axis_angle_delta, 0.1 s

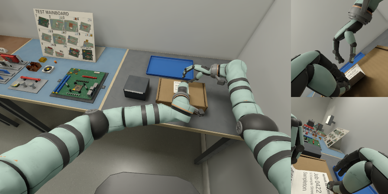R 620 -166 119, -7 58 -81, 58 68 44, 22, tips 13 22 105, 18 57 106, 3 57 106. L 539 -140 113, 51 -15 -85, -85 4 -52, 0, tips 14 -25 103, 17 -32 101, 4 -34 102. Base. Camera 123 3 607, 60 5 -80, 7 -100 -1

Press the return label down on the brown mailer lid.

right position: 0.2 2.4 -1.6; rotation: 0.42 -0.58 -0.70 0.1; gripper: 2.2; thumb: 0.0 0.0 0.0; index: 0.0 0.0 -0.1; middle: 0.0 -0.1 -0.1
left position: 0.0 0.1 0.0; rotation: 0.38 0.39 0.84 0.1; thumb: 0.2 -2.4 -1.0; index: -0.2 1.2 -0.8; middle: 0.1 0.7 -0.5
base: 0.0 0.0 0.0
